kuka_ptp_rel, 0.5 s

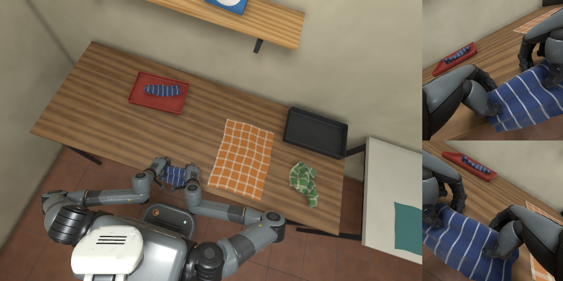R joints 50 60 -100 133 -5 -64 114, 398 -41 19, 4 21 -98, 99 8 6, 42, tips 16 15 124, 26 72 125, 6 73 125, -13 40 66. L joints 0 47 -59 134 -15 -70 84, 388 74 19, 8 -21 -97, -99 -8 -6, 37, tips 17 -19 124, 26 -71 125, 6 -73 125, -13 -40 67. Torso joints 705. Base. Camera 201 -104 1146, 35 0 -94, 30 -95 11

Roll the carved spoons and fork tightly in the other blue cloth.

R: PTP_REL {A1 -1.02, A2 0.37, A3 -0.45, A4 0.84, A5 -2.08, A6 -0.56, A7 0.36}
R: GRIP(18.5)
R: SET_thumb({thumb_x 0.8, thumb_y -1.7, thumb_z -0.8})
R: SET_index({index_x -0.3, index_y -4.8, index_z -0.8})
R: SET_middle({middle_x 0.0, middle_y -3.1, middle_z -0.6})
R: SET_ring({ring_x 0.2, ring_y -0.1, ring_z -3.9})
L: PTP_REL {A1 -0.99, A2 0.11, A3 -0.61, A4 0.64, A5 -1.39, A6 -0.19, A7 0.30}
L: GRIP(26.7)
L: SET_thumb({thumb_x 0.1, thumb_y -5.7, thumb_z -0.8})
L: SET_index({index_x 0.1, index_y 3.8, index_z -0.9})
L: SET_middle({middle_x 0.0, middle_y 2.8, middle_z -0.5})
L: SET_ring({ring_x 0.4, ring_y 0.1, ring_z -4.0})
